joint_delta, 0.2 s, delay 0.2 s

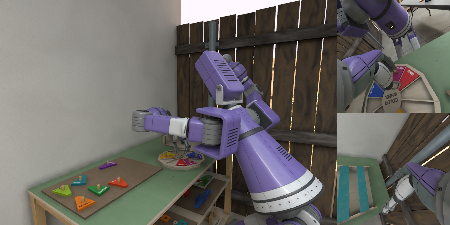R joints 167 62 -79 85 -105 115 -138, 474 -409 436, 0 0 -100, 87 -50 0, 96, tips 15 -12 123, 21 106 124, 4 106 125, -13 107 122. L joints 130 31 -98 99 133 -84 -94, 398 40 90, -2 -3 -100, 92 38 -3, 39, tips 15 -20 125, 24 -73 126, 7 -74 126, -10 -40 66. Torso joints 302. Base. Camera -342 800 469, 74 -66 -14, -67 -74 -2

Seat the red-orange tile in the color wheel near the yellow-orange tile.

R501500500499500501499500t500500500i500500500m500500500r500500500 L520736478575485549582501t500501500i500500500m500500500r500500499 B500500500
